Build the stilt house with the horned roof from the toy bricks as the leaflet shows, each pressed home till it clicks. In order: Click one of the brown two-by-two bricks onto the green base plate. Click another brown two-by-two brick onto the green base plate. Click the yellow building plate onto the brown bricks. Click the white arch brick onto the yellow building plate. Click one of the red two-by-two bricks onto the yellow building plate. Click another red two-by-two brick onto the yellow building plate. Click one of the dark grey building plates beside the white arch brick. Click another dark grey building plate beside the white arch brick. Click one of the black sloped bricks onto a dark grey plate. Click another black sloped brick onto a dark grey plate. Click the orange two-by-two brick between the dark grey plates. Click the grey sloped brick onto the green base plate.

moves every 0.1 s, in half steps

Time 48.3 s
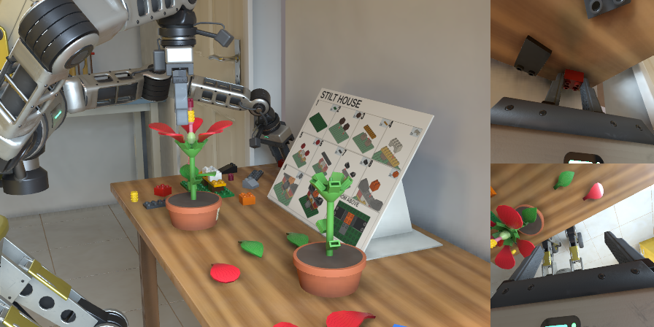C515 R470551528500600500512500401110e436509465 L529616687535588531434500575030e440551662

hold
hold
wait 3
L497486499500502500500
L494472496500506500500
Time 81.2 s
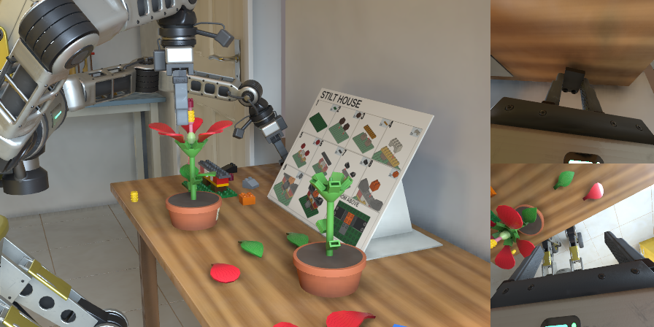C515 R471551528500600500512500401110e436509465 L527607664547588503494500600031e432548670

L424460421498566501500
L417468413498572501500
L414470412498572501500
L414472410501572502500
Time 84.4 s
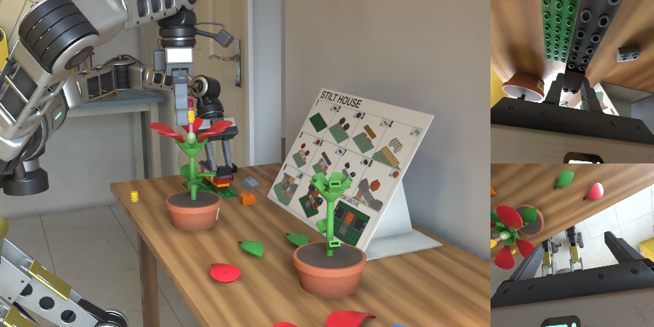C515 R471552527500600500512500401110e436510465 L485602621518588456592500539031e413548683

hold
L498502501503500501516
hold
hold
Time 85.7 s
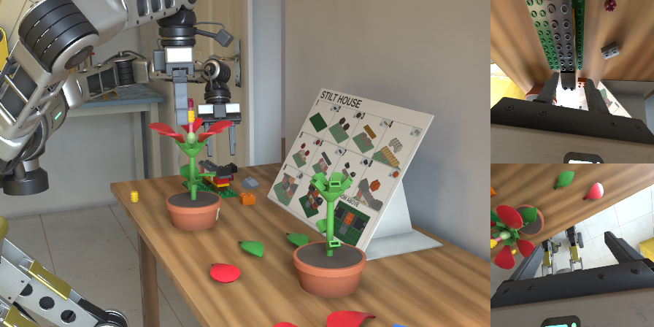C515 R470551528500600500512500401110e436510465 L484595633502593463600500505047e416545682

L498514591523576499500e524492486
L502516594524578495500
L502518594525578492500
L504516594523578488500
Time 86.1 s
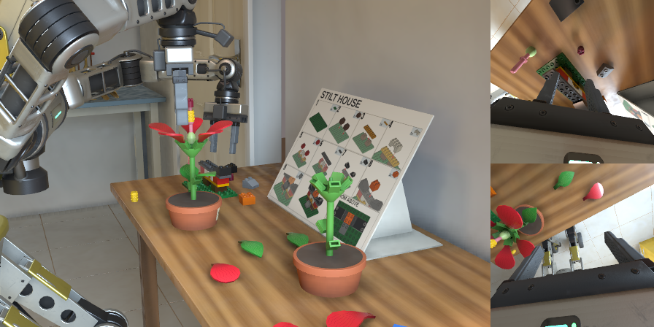C515 R471551528500600500512500401110e436509465 L484598650491597479590499457047e419545680

L506516595520578485500
L507520592519578484500
L508530583515572483500
L509540570511562485500
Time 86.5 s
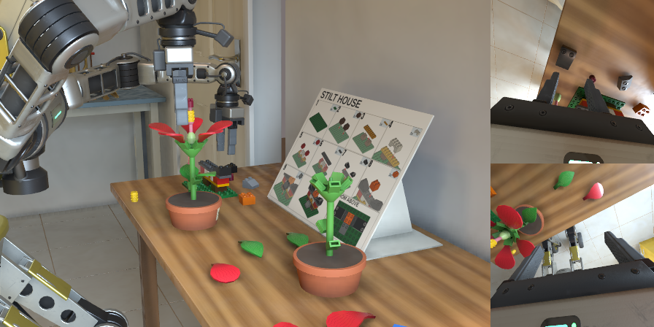C515 R470551528500600500512500401110e436509465 L486603671496600497549499413047e417547682

L505540545506540489500e484506509
L503534518504518494500e495506504
L502518504e496502502
Le498500501
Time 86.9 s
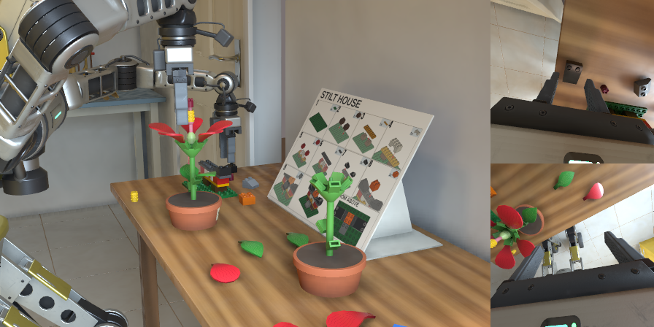C515 R470551528500600500512500401110e436509465 L487609675500600500537500407047e415548683

hold
hold
hold
L500516500
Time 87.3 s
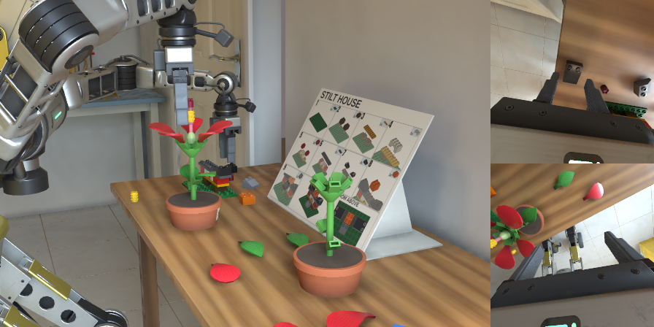C515 R470551528500600500512500401110e436509465 L487609675500600500537500407047e415548683

L500532500
L500540500
L500536500
L500524500
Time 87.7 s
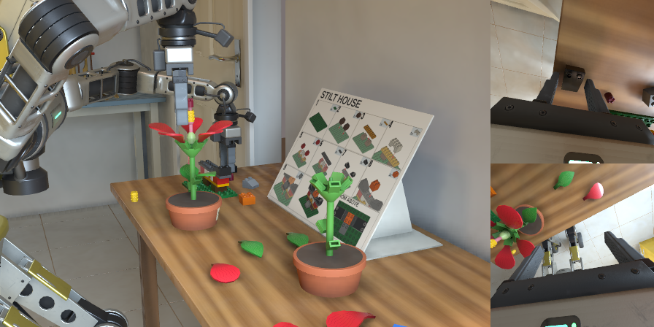C515 R470551528500600500512500401110e436509465 L487617676500600500538500407047e415551683

hold
hold
L502498499500500500460
L502500499500500500460
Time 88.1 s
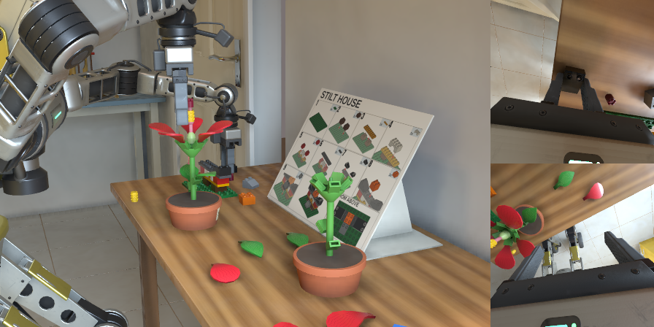C515 R470551528500600500512500401110e436509465 L487618675500600500538500407031e416551683

L500500500500500500467
hold
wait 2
L500486500500498500500
L498470496500494500500
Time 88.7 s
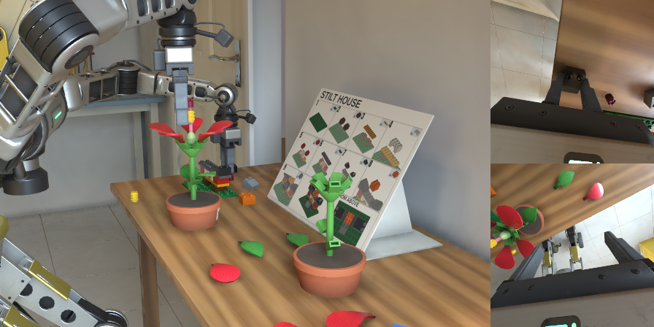C515 R471551528500600500512500401110e436509465 L487617676500600500538500407031e416551683

L493452483500476500500
L488444470500456500500
L482448462500438500500
L479458454500426500500
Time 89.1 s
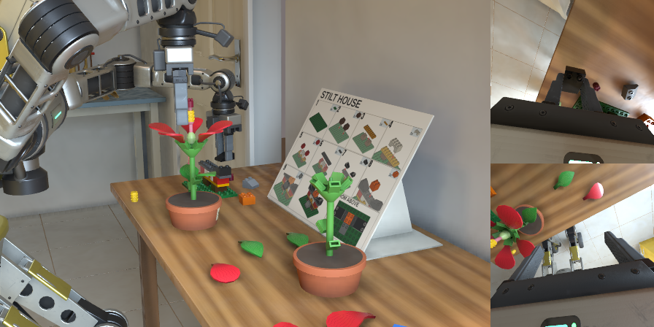C515 R470551528500600500512500401110e436509465 L484606670500600500563500422031e413547684

L478466451498422501500
L478472451498420501500
L478474451498420501500e496482500
L480476450500420500500
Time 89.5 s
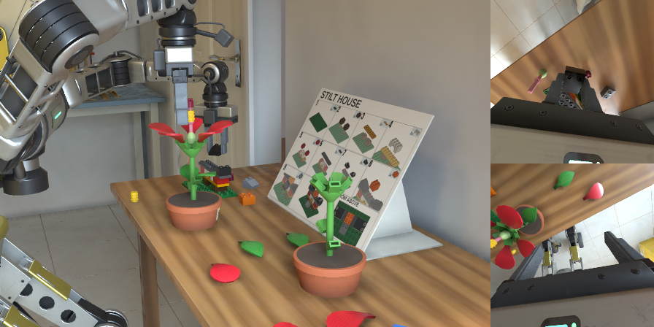C515 R470551528500600500512500401110e436509465 L480600661500600500593500463031e411545684

L480476450500420500500
L479482453498422501500
L481496458498432501500
L486512465500446500500
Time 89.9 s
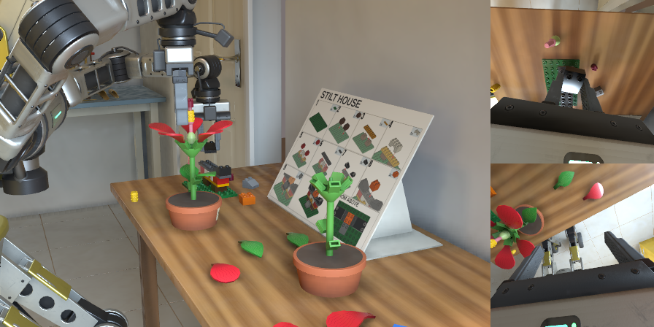C515 R470551528500600500512500401110e436509465 L475596650500600500597500523031e411543684

L491524478500466500500
L496526491500484500500
L499518498498494501500
hold
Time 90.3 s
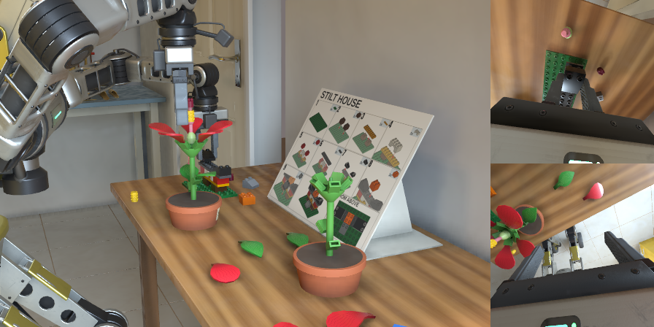C515 R470551528500600500512500401110e436509465 L474600647500600500592500539031e412544684

L500500500500500500500
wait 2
L499502503
L499506503
L499508503
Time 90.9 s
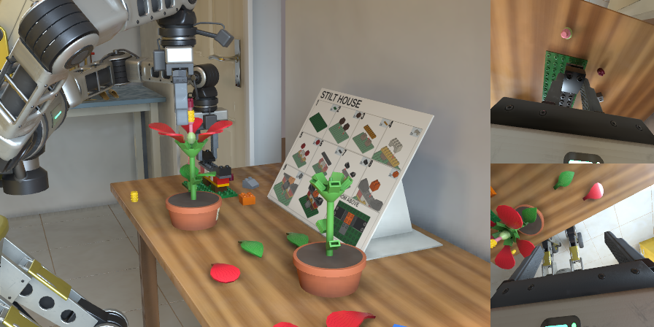C515 R470551528500600500512500401110e436509465 L474601647500600500592500539031e412544684

L500506500
L500506500
L500506500
L500510500
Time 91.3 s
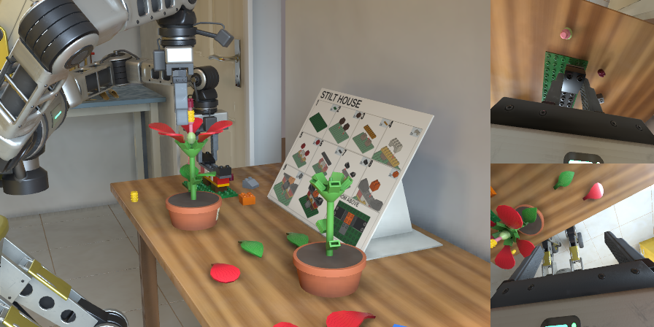C515 R470551528500600500512500401110e436509465 L474602647500600500592500539031e412545684

L500516500
L500522500
L500526500
hold
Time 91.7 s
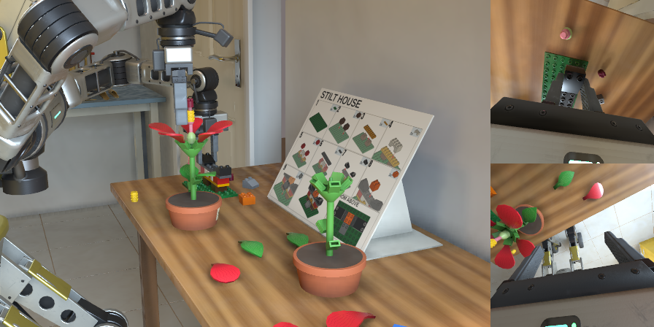C515 R470551527500600500512500401110e436509465 L474603647501600500592499539031e412545684

hold
L498512501
L498504501
L500502500
Le501490497
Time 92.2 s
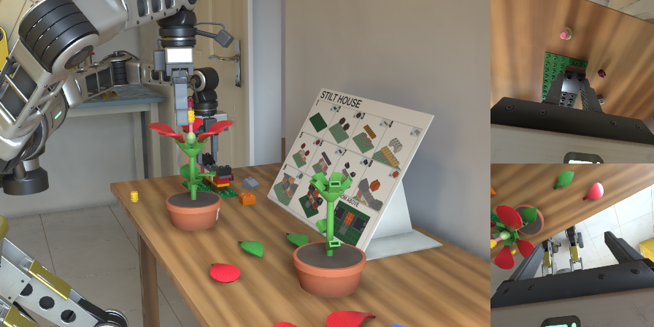C515 R471552527500600500512500401110e436510465 L474603647500600500592500539031e412545684

hold
hold
L500502500501500502516
hold
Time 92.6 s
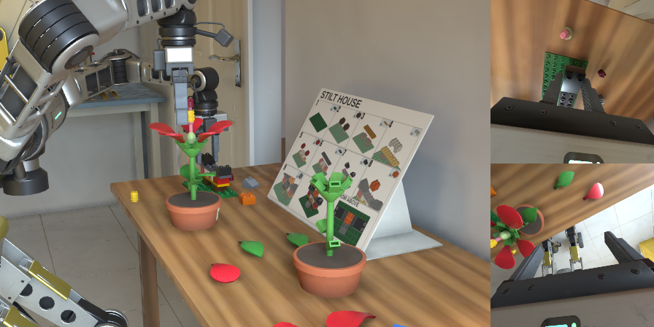C515 R470551528500600500512500401110e436510465 L474603647500600500592500539035e412544684

L500500500500500500500
hold
hold
L500500500
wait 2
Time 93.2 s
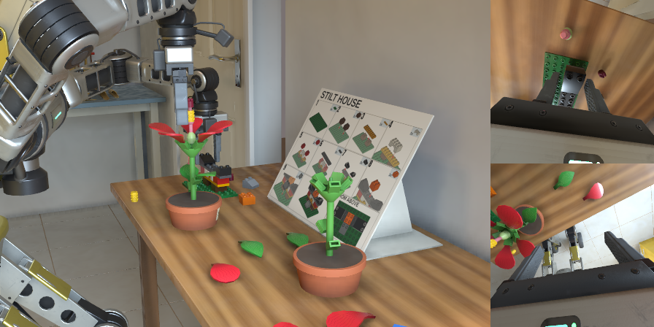C515 R470551528500600500512500401110e436510465 L474603647500600500592500539047e412544684

L501488497
L504474494
L517460474500502500500
L532458450500504500500
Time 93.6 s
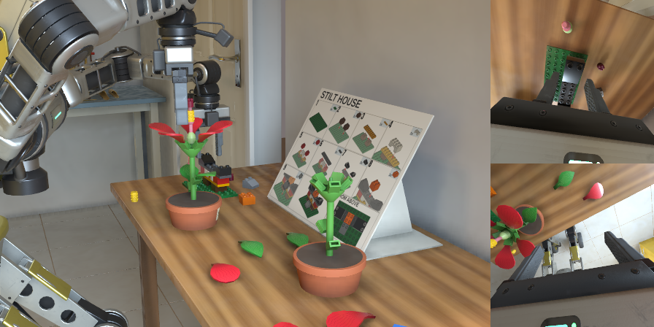C515 R470551528500600500512500401110e436510465 L475599645500600500592500539047e414542682

L547468425500506500500
L558484409500506500500
L563498401500506500500
L564506398500506500500
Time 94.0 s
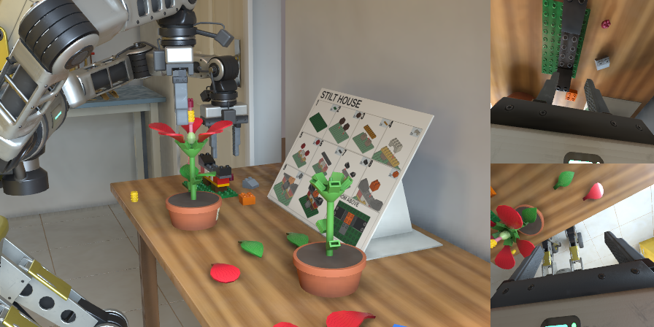C515 R471551528500600500512500401110e436510465 L488594624500600500594500534047e430538671

L561518402500506500500
L557530412499506498500
L542550433499506498500e547518440
L529562456e532522457
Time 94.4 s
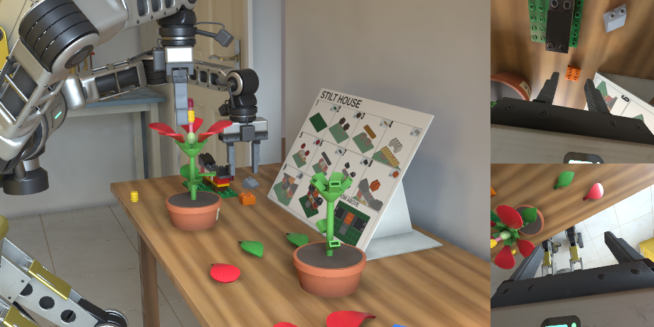C515 R470551528500600500512500401110e436509465 L499602607500600500595500530047e443541655

L517556478
L508538493
L500520500
hold
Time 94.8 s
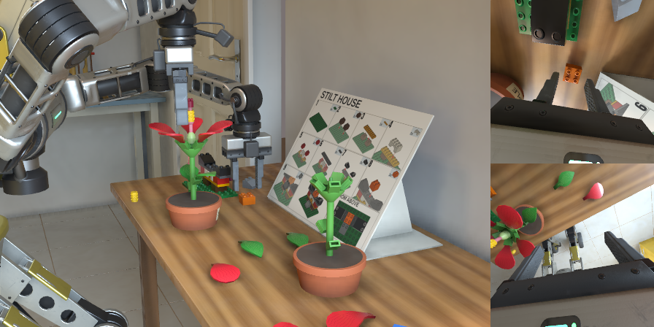C515 R470551528500600500512500401110e436509465 L500609605500600500595500530047e446544651

hold
hold
L501514502
L501528502
L499536503
